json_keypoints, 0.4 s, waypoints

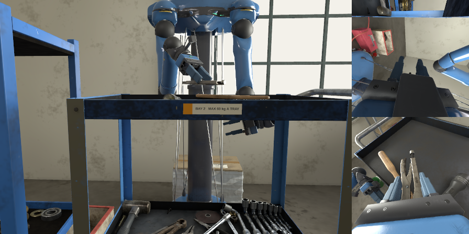R 571 -24 549, 54 55 -64, 73 -68 3, 48. L 417 93 335, -9 -96 -26, -17 -24 95, 36. Camera 1498 -77 516, -99 -5 -12, -5 100 0
{"right": {"points": [506.3, -90.2, 626.0, 545.6, -1.0, 548.2, 595.7, -47.3, 550.3]}, "left": {"points": [427.7, 207.9, 366.2, 411.8, 85.8, 361.2, 421.5, 99.4, 308.2]}}

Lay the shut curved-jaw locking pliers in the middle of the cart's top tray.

{"right": {"points": [631.3, -66.0, 597.2, 696.3, 8.6, 523.3, 727.1, -40.9, 523.5]}, "left": {"points": [427.3, 207.9, 366.5, 411.4, 85.9, 361.6, 421.1, 99.4, 308.6]}}
